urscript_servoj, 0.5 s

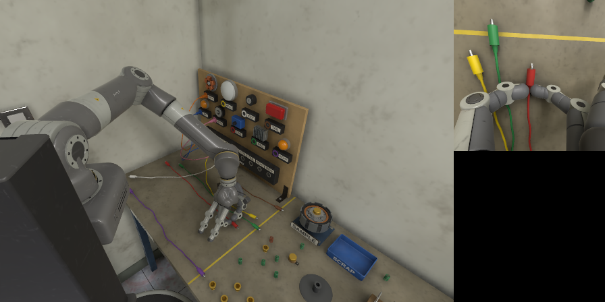R joints 7 88 -54 108 -81 -54 -40, 266 -393 6, -24 -5 -97, -59 80 10, 1, tips 0 -13 158, 30 124 158, 0 12 162, -30 125 157. Torso joints 929. Base. Camera -367 -329 798, 82 -6 -58, -7 -100 0
servoj([0.1185, 1.5316, -0.9369, 1.8784, -1.4078, -0.9508, -0.6907])
rq_move(253)
set_thumb([0.000, -0.013, 0.158])
set_index([0.030, 0.124, 0.158])
set_middle([0.000, 0.012, 0.162])
set_ring([-0.030, 0.125, 0.157])
set_torso([0.929])
set_base([0.000, 0.000, 0.0000])

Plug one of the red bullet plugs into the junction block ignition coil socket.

servoj([0.1191, 1.5342, -0.9354, 1.8766, -1.4083, -0.9507, -0.6897])
rq_move(255)
set_thumb([0.000, -0.010, 0.157])
set_index([0.030, 0.116, 0.164])
set_middle([0.000, 0.005, 0.158])
set_ring([-0.030, 0.113, 0.166])
set_base([0.000, 0.000, -0.0001])
